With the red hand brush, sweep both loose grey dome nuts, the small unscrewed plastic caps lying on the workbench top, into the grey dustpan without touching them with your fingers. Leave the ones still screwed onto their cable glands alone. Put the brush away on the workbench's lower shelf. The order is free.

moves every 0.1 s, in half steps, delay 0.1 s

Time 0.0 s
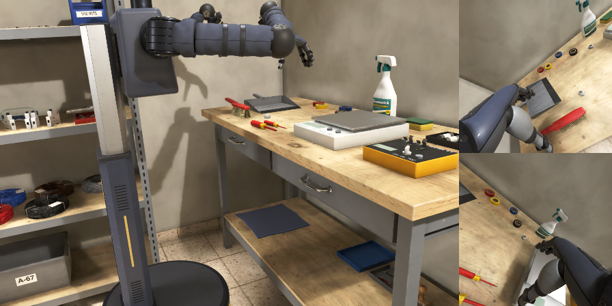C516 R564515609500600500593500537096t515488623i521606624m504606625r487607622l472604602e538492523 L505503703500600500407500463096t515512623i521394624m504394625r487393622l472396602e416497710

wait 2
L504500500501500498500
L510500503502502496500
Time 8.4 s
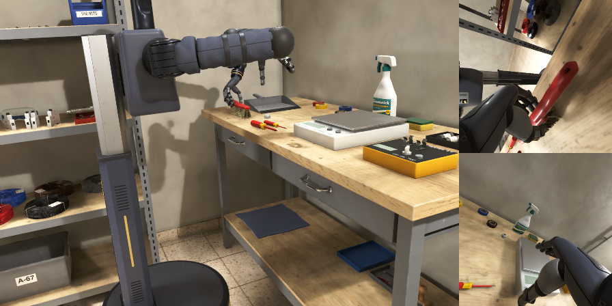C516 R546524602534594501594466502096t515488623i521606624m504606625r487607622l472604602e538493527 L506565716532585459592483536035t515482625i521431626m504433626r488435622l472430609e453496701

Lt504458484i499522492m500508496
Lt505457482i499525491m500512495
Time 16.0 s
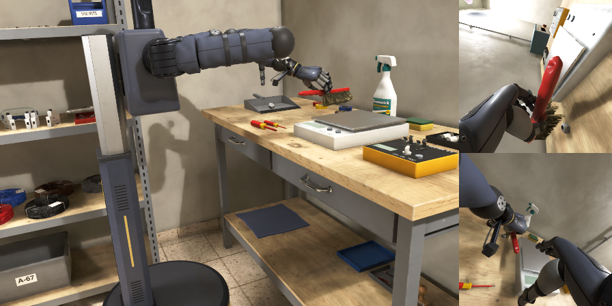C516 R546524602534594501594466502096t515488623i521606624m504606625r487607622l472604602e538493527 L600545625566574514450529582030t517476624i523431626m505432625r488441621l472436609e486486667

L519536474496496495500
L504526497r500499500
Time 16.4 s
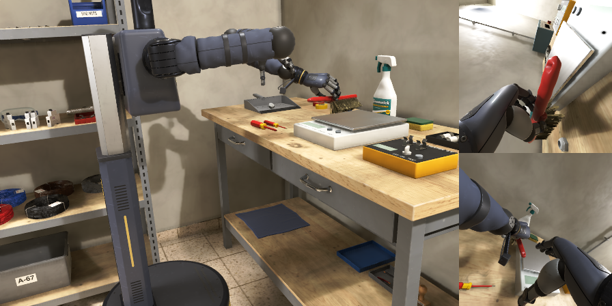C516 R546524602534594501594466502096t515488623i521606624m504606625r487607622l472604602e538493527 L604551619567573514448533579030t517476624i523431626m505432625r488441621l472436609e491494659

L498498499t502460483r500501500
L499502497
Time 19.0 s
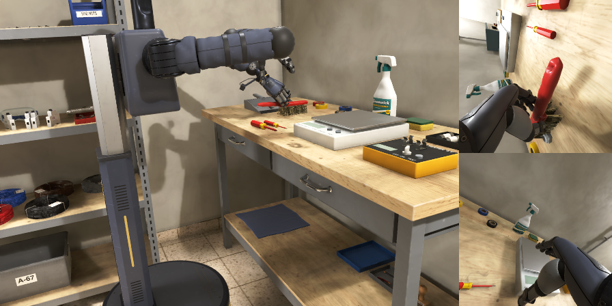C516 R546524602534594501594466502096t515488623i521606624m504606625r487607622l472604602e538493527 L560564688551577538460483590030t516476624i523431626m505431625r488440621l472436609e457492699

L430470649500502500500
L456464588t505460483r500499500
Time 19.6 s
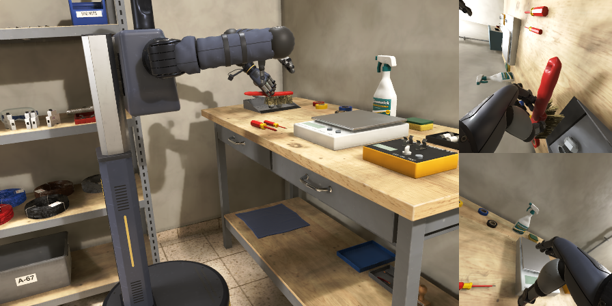C516 R546524602534594501594466502096t515488623i521606624m504606625r487607622l472604602e538493527 L549553711552577537461483590030t516476624i523431626m505432625r488440621l472436609e440495707

L511472472
L512474470r500499500
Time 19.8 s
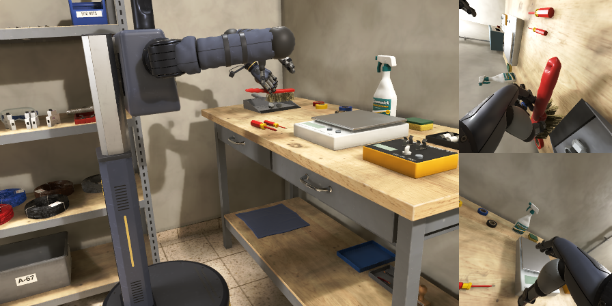C516 R546524602534594501594466502096t515488623i521606624m504606625r487607622l472604602e538493527 L550550709552577537461483590030t516476624i523431626m505432625r488441621l472436609e441493706

L514478471
L508486481
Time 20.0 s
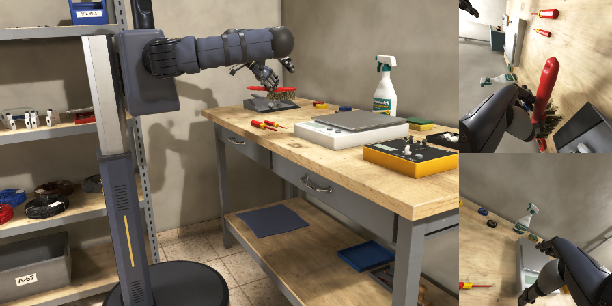C516 R546524602534594501594466503096t515488623i521606624m504606625r487607622l472604602e538493527 L552547705552577537461483590030t516476624i523431626m505432625r488441621l472436609e442491706

Li497528489r500501500
hold
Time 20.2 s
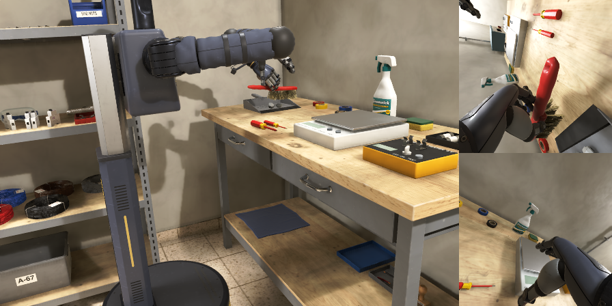C516 R546524602534594501594466502096t515488623i521606624m504606625r487607622l472604602e538493527 L552546703551577537461482590030t516476624i523431626m505432625r488441621l472436609e443490705

hold
Lr500499500
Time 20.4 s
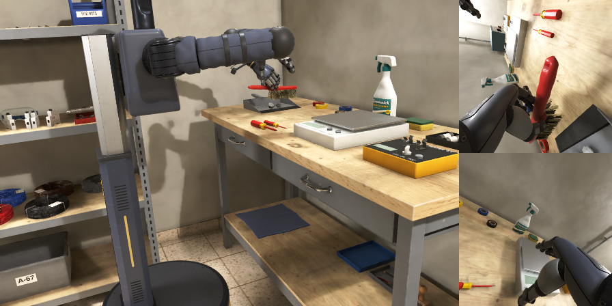C516 R546524602534594501594466502096t515488623i521606624m504606625r487607622l472604602e538493527 L552546704552577537461483590030t517476624i520431626m505432625r488442621l472436609e443490705

hold
hold
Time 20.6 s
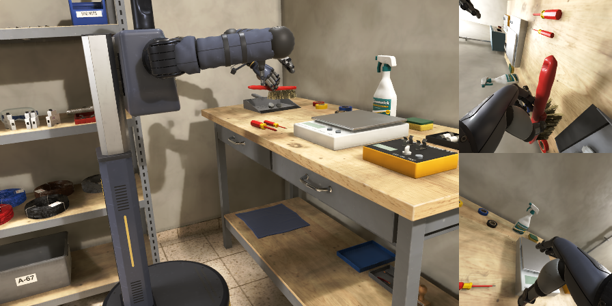C516 R546524602534594501594466502096t515488623i521606624m504606625r487607622l472604602e538493527 L552546704552577537461483590030t517476624i520431626m505432625r488441621l472436609e443490705

L501496498t502460483i500528490r500501500
hold
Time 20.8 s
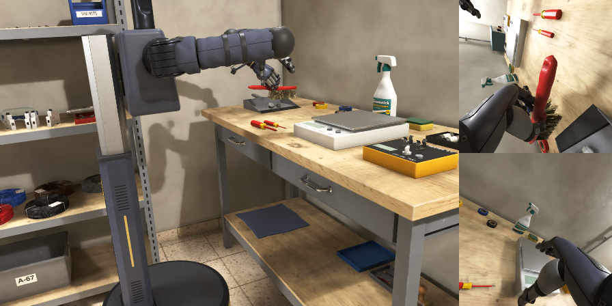C516 R546524602534594501594466502096t515488623i521606624m504606625r487607622l472604602e538493527 L552546704552577537461483590030t517476624i520431626m505432625r488441621l472436609e443490705

hold
L493508521501502498500r500499500
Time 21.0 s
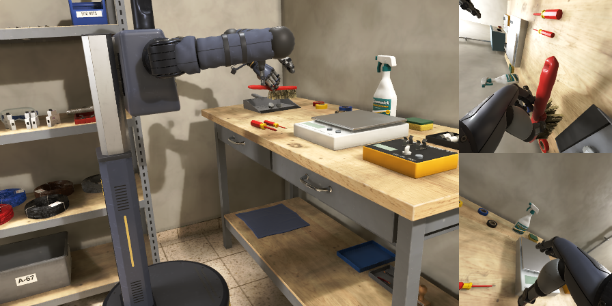C516 R546524602534594501594466502096t515488623i521606624m504606625r487607622l472604602e538493527 L552546704552577537461483590030t516476624i522431626m505432625r488442621l472436609e443490705

L488522546502504496500
L486536567502504496500
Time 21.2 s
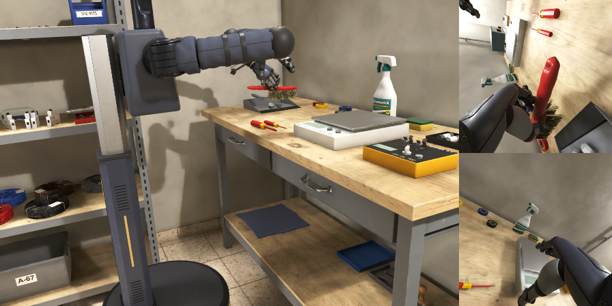C516 R546524602534594501594466502096t515488623i521606624m504606625r487607622l472604602e538493527 L552548707552577537461482591030t516476624i522431626m505432625r488441621l472436609e443491705

L484544575502506496500r500501500
L488552555
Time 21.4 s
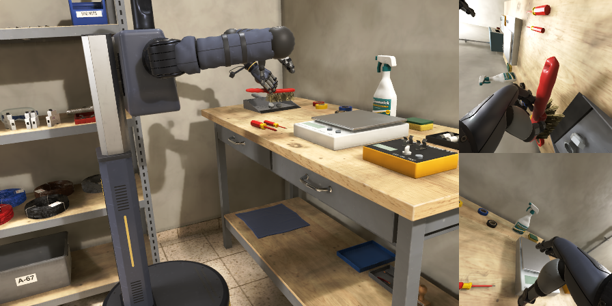C516 R546524602534594501594466502096t515488623i521606624m504606625r487607622l472604602e538493527 L550552715554576537463482591030t516476624i522431626m505432625r488441621l472436609e442495706

L491554529
L484534537r500499500
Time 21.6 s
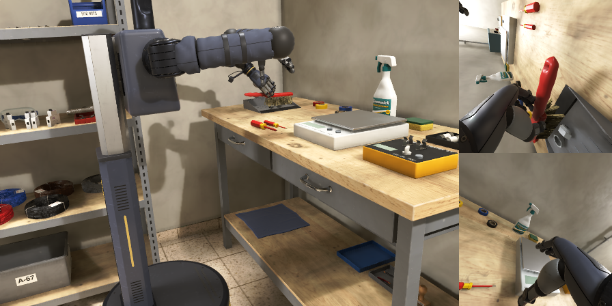C516 R546524603534594501594466503096t515488623i521606624m504606625r487607622l472604602e538493527 L549559720555576536464483592030t516476624i522431626m505432625r488442621l472436609e442499706

L472512560
L469502565
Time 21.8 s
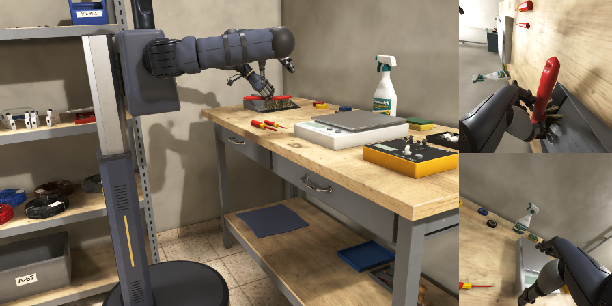C516 R546524602534594501594466502096t515488623i521606624m504606625r487607622l472604602e538493527 L547561725555576536464482592030t516476624i522431626m505432625r488441621l472436609e442502706

L475500555
L486498529r500502499
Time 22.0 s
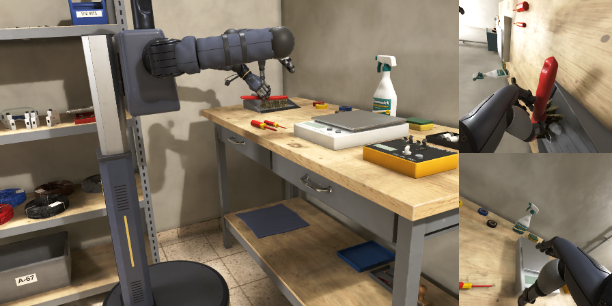C516 R546524602534594501594466502096t515488623i521606624m504606625r487607622l472604602e538493527 L543562732555576536464483592030t516476624i522431626m505432625r488441621l472436609e441504706

L497496505
L505488487
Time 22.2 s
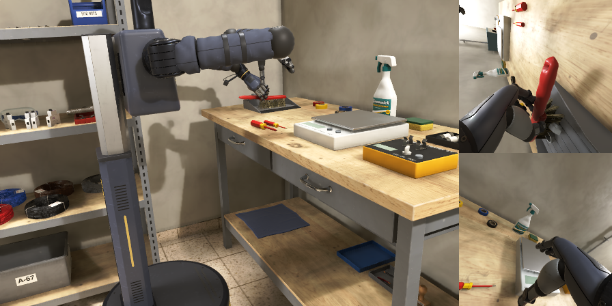C516 R546524603534594501594466503096t515488623i521606624m504606625r487607622l472604602e538493527 L542562735555576536464483592030t516476624i522431626m505432625r488441621l472436609e441504706

L508476477
L507462479e494474503
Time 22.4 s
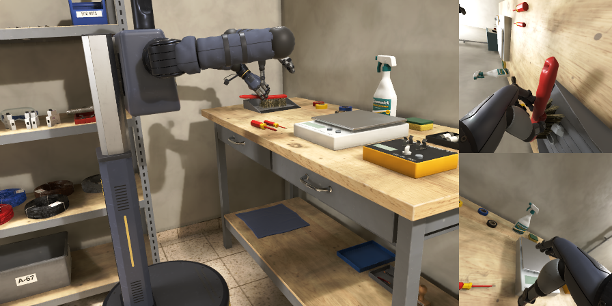C516 R546524602534594501594466502096t515488623i521606624m504606625r487607622l472604602e538493527 L543561733555576536464483592030t516476624i522431626m505432625r488442620l472436609e441504706

L506446485e495466504
L505440487
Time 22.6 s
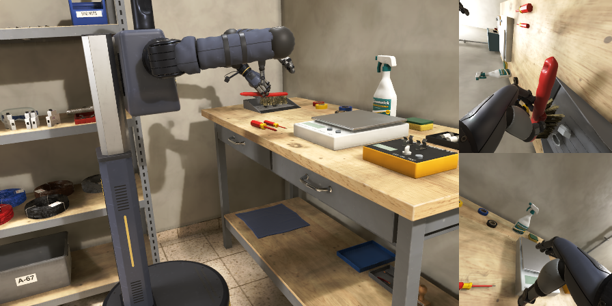C516 R546524602534594501594466502096t515488623i521606624m504606625r487607622l472604602e538493527 L544556731555575536464482592030t516476624i522431626m505432625r488442620l472436609e441501706

L505446487
L503466490
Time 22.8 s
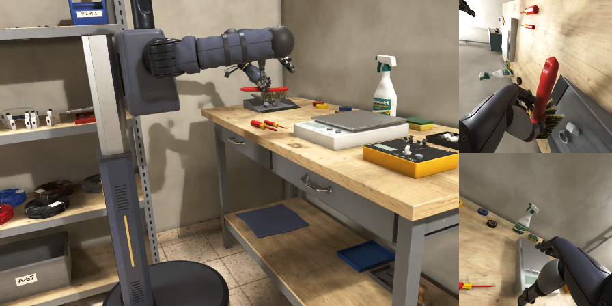C516 R546524602534594501594466502096t515488623i521606624m504606625r487607622l472604602e538493527 L545550730555575536464482592030t516476624i522431626m505432625r488442620l472436609e440497707

hold
hold
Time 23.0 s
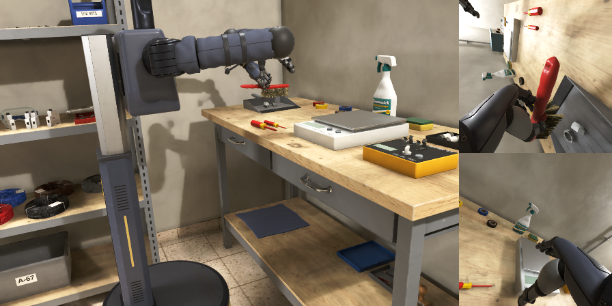C516 R546524602534594501594466502096t515488623i521606624m504606625r487607622l472604602e538493527 L545547729555576536464482592030t516476624i522431626m505432625r488442620l472436609e440496707

hold
L487496477500510500500
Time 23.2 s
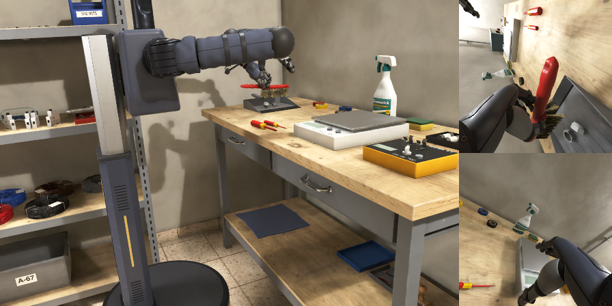C516 R546524602534594501594466502096t515488623i521606624m504606625r487607622l472604602e538493527 L545547729555576536464482592030t516476624i522431626m505432625r488442620l472436609e440496707

L475492450497522501500
L460488423497536501500
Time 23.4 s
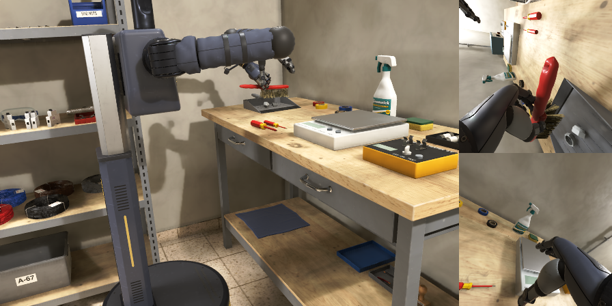C516 R546524602534594501594466503096t515488623i521606624m504606625r487607622l472604602e538493527 L543547725556576533469483594030t516476624i522431626m505432625r488442620l472436609e439496707

L448488403496546503500
L445490392496550503500
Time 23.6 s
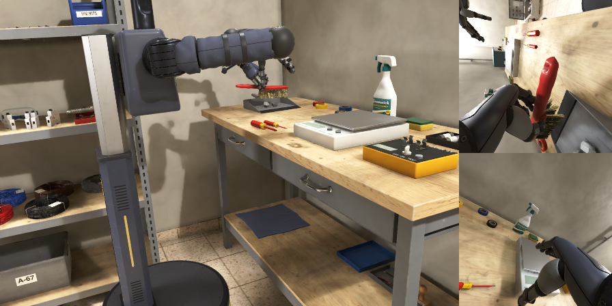C516 R546524602534594501594466503096t515488623i521606624m504606625r487607622l472604602e538493527 L540546719559576526479483596030t516476624i522431626m505432625r488442620l472436609e435495708

L444490390495550504500
L444488390495550504500
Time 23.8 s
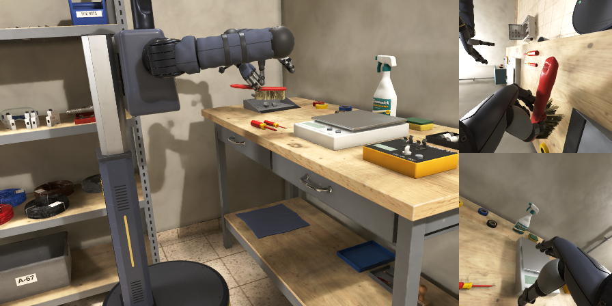C516 R546524602534594501594466502096t515488623i521606624m504606625r487607622l472604602e538493527 L533545703562578510503485599030t516476624i522431626m505432625r488442620l472436609e431495709

L447488389494552503500
L447488389494552503500
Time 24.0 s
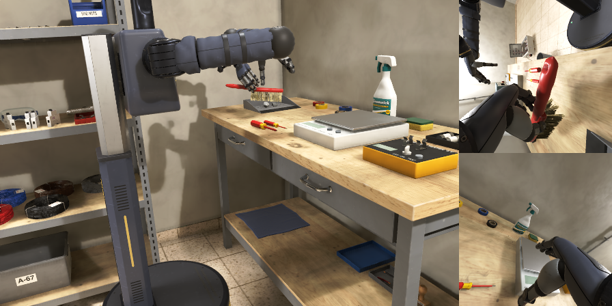C516 R546524602534594501594466502096t515488623i521606624m504606625r487607622l472604602e538493527 L527544691562579497522486597030t516476624i522431626m505432625r488442620l472436609e428495710

L446490391495550504500e505490498
L444492390494550506500
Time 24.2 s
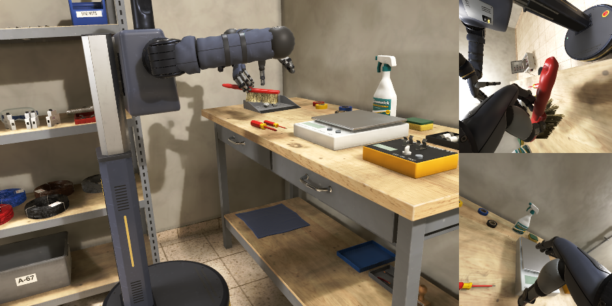C516 R546524602534594501594466502096t515488623i521606624m504606625r487607622l472604602e538493527 L521543678559579484540489591030t516476624i522431626m505432625r488442620l472436609e428495710

L440492392494550506500
L431496405496548511500
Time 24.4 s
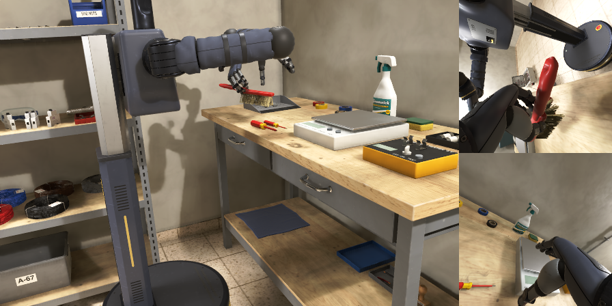C516 R546524602534594501594466502096t515488623i521606624m504606625r487607622l472604602e538493527 L515542665553580472557491582030t516476624i522431626m505432625r488442620l472436609e429494709

L418504421497544519500
L407514437499540522500
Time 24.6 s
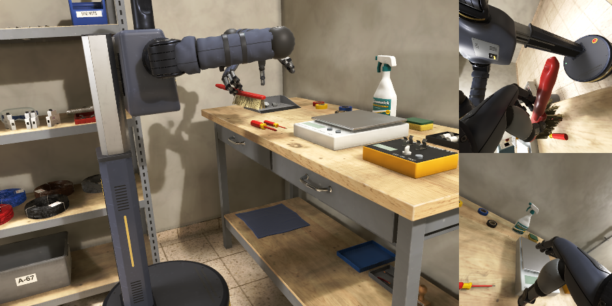C516 R546524602534594501594466502096t515488623i521606624m504606625r487607622l472604602e538493527 L506542655543582463571495571030t516476624i522431626m505432625r488442620l472436609e431494709

L402524451503534524500
L410550460509526516500e495506502
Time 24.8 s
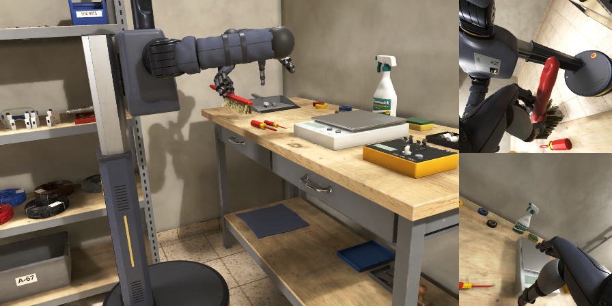C516 R546524602534594501594466502096t515488623i521606624m504606625r487607622l472604602e538493527 L495544648530586458580501560030t516476624i522431626m505432625r488442620l472436609e431495709

L425580466516518504500e492514502
L451602473519508490500e489520503
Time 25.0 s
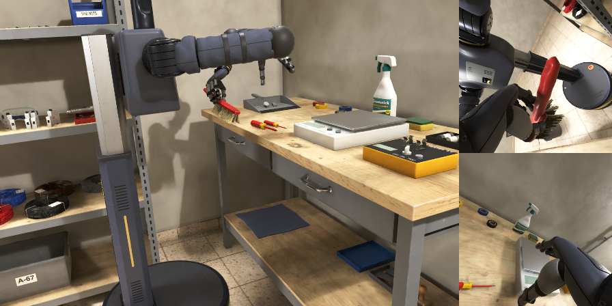C516 R546524602534594501594466502096t515488623i521606624m504606625r487607622l472604602e538492527 L486551644522589460585502552030t516476624i522431626m505432625r488442620l472436609e430495709

Re499502502 L471616477522502480500e496526500
L481622480523500474500e500530500
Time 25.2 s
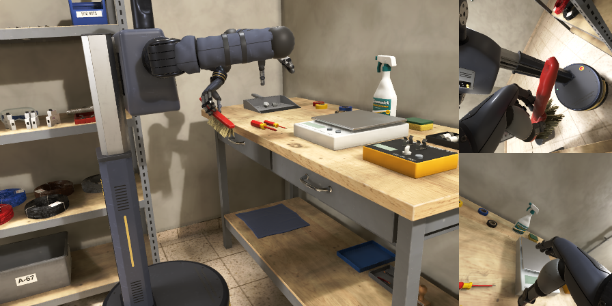C516 R546524602534594501594466503096t515488623i521606624m504606625r487607622l472604602e538492527 L481564642526591467586493551030t516476624i522431626m505432625r488442620l472436609e429498709

L485622482523498471500e506534497
L485622482525498471500e516536495
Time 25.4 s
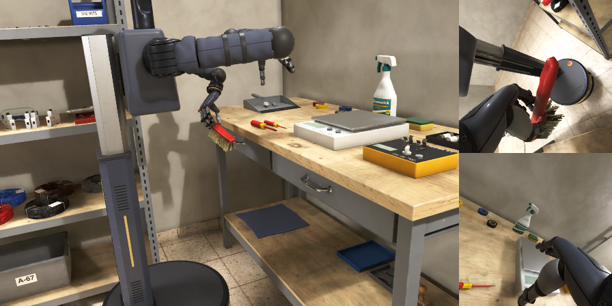C516 R546524602534594501594466502096t515488623i521606624m504606625r487607622l472604602e538493527 L480578640536590476585480549030t516476624i522431626m505432625r488442620l472436609e430501709

L485616482524498472500
L488592484517500477500
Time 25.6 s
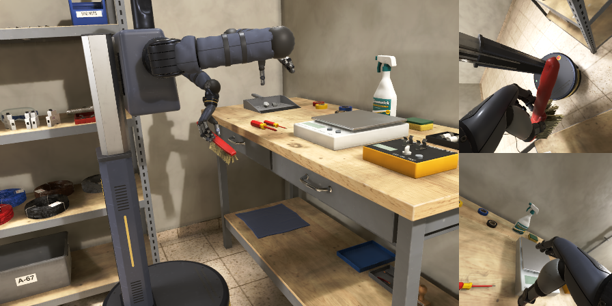C516 R546524602534594501594466502096t515488623i521606624m504606625r487607622l472604602e538493527 L479592638545588485581466547030t516476624i522431626m505432625r488442620l472436609e432505709

L492564489511500483500
L495534497
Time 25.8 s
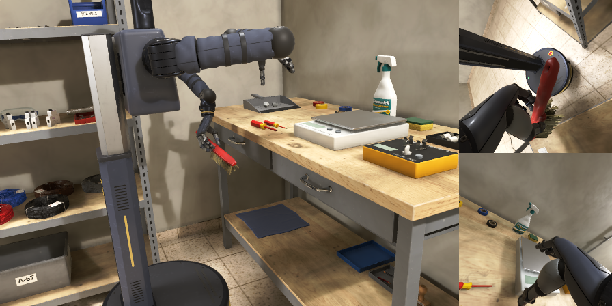C516 R546524602534594501594466502096t515488623i521606624m504606625r487607622l472604602e538493527 L478601637552585490579457545030t515476624i522431626m505432625r488442620l472436609e435511707

hold
hold
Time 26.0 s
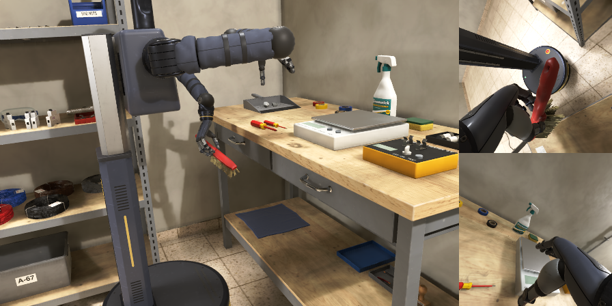C516 R546524602534594501594466502096t515488623i521606624m504606625r487607622l472604602e538493527 L477604637554584491577455544030t515476624i522431626m505432625r488442620l472436609e436513707

hold
hold
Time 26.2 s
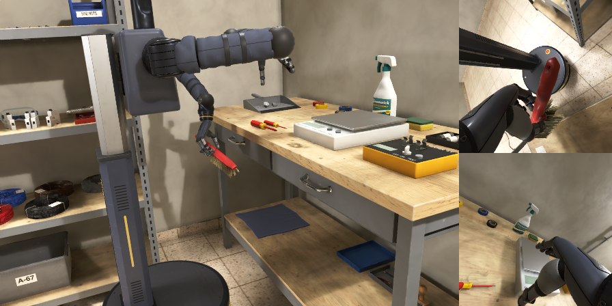C516 R546524602534594501594466502096t515488623i521606624m504606625r487607622l472604602e538493527 L477604637554584491578455544030t515476624i522431626m505432625r488442620l472436609e436513707

hold
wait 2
L500500500
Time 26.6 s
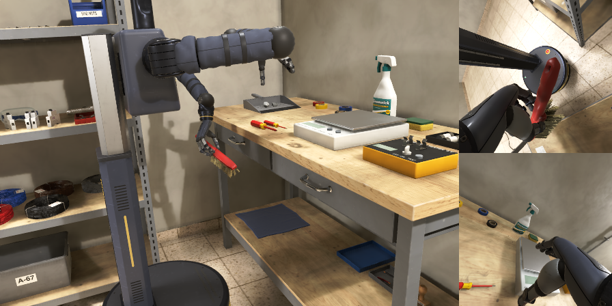C516 R546524602534594501594466502096t515488623i521606624m504606625r487607622l472604602e538493527 L477604637554584491578455544030t515476624i522431626m505432625r488442620l472436609e436513707

hold
L500498500
